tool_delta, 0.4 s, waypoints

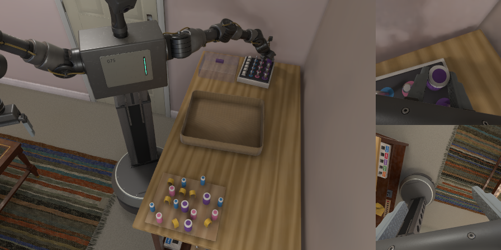R -589 722 578, 0 100 0, -96 0 -29, 110. L 571 1100 1575, 52 74 43, 64 0 -77, 32. Base. Camera 1194, 0 75 66, 100 -1 0

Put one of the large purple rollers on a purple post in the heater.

R500500500 L500500501500500500513 B500500500
